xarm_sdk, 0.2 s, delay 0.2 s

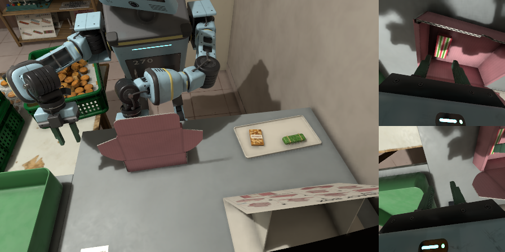R 579 -315 185, 26 1 -96, -3 100 0, 40. L 557 -109 85, 28 -2 -96, 5 100 0, 52. Base. Camera 1128 -11 808, -64 11 -76, 20 98 -2
right.set_servo_cartesian([578.5, -315.4, 184.6, 179.8, 15.3, -178.1])
right.set_gripper_position(308)
left.set_servo_cartesian([557.0, -108.8, 84.9, -179.8, 16.0, 177.3])
left.set_gripper_position(398)
base.move(0.0, 0.0, 0.0)

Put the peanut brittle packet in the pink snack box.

right.set_servo_cartesian([578.8, -315.4, 184.2, 179.8, 15.3, -178.1])
left.set_servo_cartesian([560.5, -46.0, 135.8, -179.8, 14.2, 176.1])
base.move(0.1, 0.1, 0.0)
